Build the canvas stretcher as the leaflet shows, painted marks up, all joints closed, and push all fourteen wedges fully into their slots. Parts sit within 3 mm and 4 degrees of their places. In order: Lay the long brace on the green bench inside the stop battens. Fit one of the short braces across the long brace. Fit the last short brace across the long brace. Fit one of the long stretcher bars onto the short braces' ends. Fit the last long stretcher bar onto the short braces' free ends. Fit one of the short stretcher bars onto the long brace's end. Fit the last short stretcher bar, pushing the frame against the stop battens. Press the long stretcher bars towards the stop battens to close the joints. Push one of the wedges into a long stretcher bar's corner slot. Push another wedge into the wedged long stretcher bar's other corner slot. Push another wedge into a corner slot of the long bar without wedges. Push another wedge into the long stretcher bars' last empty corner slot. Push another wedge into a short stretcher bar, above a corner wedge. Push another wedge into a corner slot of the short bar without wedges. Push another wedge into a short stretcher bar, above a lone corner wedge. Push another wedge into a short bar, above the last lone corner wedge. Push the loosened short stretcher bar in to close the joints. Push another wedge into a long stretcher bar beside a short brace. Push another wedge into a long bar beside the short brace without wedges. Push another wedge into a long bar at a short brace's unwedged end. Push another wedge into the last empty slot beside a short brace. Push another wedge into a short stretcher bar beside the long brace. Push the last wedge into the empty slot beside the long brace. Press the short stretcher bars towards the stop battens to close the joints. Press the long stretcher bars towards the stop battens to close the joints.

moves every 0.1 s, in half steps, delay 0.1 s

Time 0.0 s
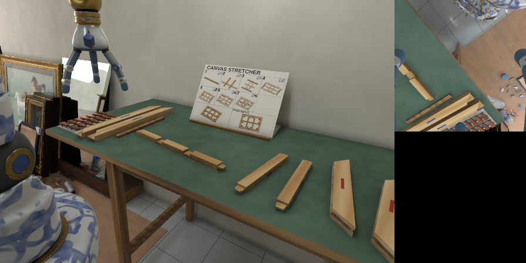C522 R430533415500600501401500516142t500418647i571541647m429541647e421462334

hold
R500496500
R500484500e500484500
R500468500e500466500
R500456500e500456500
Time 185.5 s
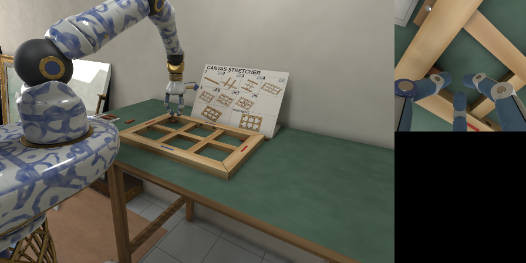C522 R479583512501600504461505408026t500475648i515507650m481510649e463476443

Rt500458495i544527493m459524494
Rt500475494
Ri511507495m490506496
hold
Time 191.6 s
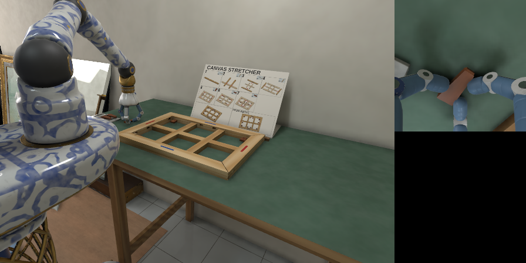C522 R422601520499600500586500449022t500476633i515509633m486508633e397485464

Ri495497500m505497500
R499502502i495497500m505497499
Ri495497500m505496499
Ri500499499m505496499
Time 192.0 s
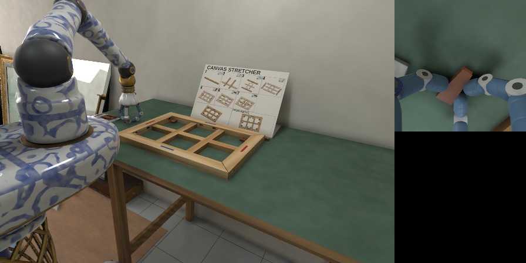C522 R422601520499600500586501449016t500475633i510506634m491506634e397485464

Ri501500499m505496499
Rt500504499i498498498m502498498
Rt500506498i494496497m504496496
Rt500507498i493496497m504496495
Ri495496497
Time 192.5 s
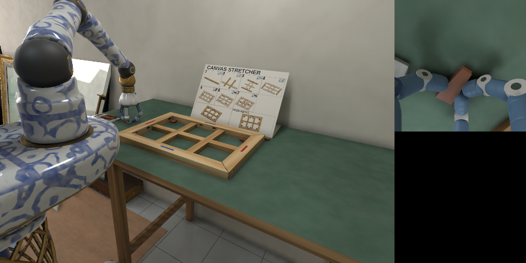C522 R422601520499600500586501449014t500475633i509506633m493506634e397485464

Rt500506497
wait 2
R501494503
R501486503
R499482502
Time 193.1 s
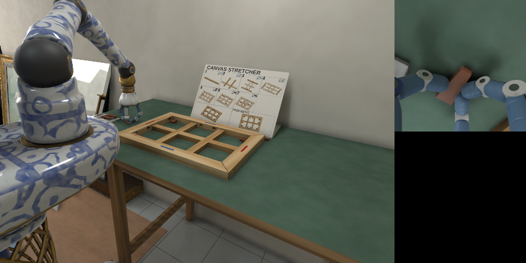C522 R422600520499600500586500449012t500476633i507506632m494506633e397484464

R499484502i498495497m502495497
R498484503
R498484503
R499482502
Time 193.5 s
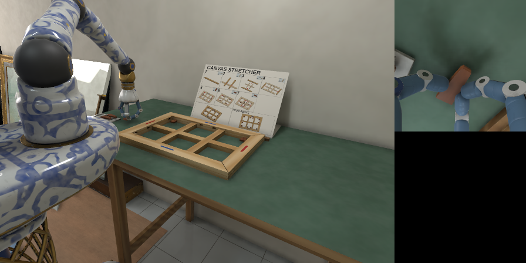C522 R422596520499600500586501449012t500476633i507506632m494506633e396482462

R499482502
R501480503
R501478503
R499486502
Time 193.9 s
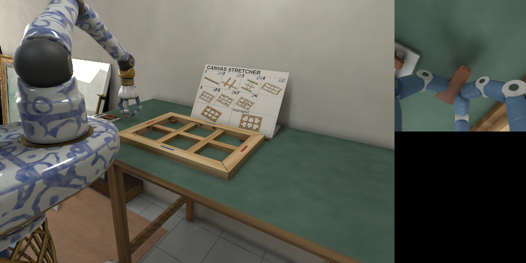C522 R422591520499600500586500449012t500476633i507506632m494506633e396479461

hold
hold
R500502504
hold
R499498502500496500500
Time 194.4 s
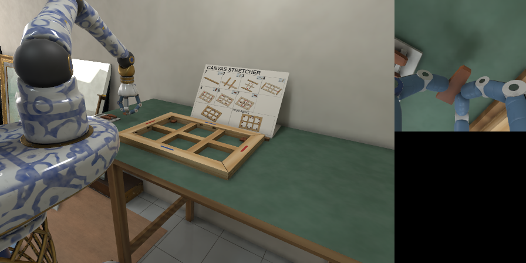C522 R422590520499600500586500449012t500476633i507506632m494506633e396479461

R496478502500474500500t500507497m501495499
R492458505500448500500
R490464506500424500500e508474486
R487482506498408499500
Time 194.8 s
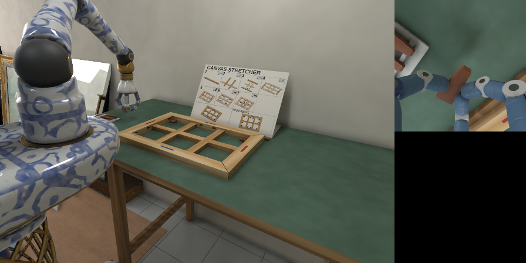C522 R421585520500600500594500466012t500476633i507506632m494506633e397475459

R486492508498400499500
R486496508499400502500
R486498508499400502500i499494498m501495498
R486500508499398502500
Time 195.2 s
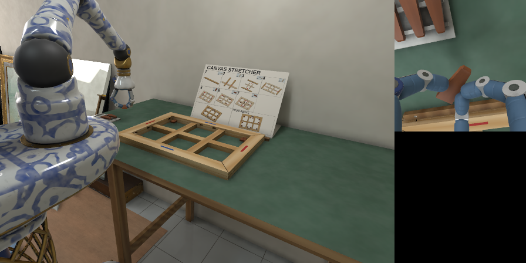C522 R418582521500600500589500545012t500476633i507506632m494506633e402472458

R486502508499398502500
R487502506499398502500
R487500506499398502500
R486500508499400502500
